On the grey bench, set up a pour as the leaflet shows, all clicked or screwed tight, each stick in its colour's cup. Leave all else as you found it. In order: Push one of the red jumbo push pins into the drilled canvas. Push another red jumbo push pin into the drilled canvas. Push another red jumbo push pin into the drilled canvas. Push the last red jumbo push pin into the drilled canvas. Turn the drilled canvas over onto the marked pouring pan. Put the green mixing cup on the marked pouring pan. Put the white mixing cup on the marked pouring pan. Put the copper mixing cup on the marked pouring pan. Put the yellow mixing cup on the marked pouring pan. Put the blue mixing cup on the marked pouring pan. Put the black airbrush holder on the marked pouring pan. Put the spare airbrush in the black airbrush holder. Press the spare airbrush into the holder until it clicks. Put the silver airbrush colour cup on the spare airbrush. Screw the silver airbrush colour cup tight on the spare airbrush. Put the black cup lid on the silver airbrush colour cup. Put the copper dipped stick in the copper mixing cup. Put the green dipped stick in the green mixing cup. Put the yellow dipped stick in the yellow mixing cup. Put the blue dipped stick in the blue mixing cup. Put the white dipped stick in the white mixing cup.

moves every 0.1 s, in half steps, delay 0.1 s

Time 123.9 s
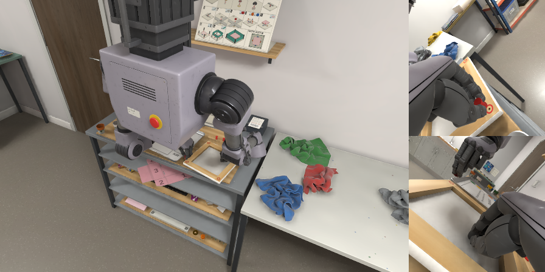C538 R537748511464591518418459540000t515548621i521554626m505549624r488543556l472541551e540669440 L486739507512599500425509566001t515463624i521444625m505450624r488457556l472460551e432678454

L505516498
L500508500i499509496m500500501
hold
hold
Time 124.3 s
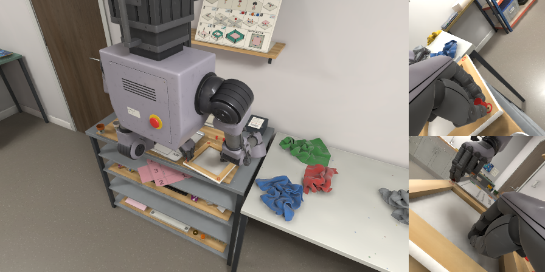C538 R537748511464591518418459540000t515548621i521554626m505549624r488543556l472541551e540669440 L487741507512599501425509566001t515463624i521444625m505450624r488457556l472460551e433678455

Lt502494498i499506498m500499500
Lt501495499i500505499r500501501l500500501
L498504499t502493498i499506498
L498508499
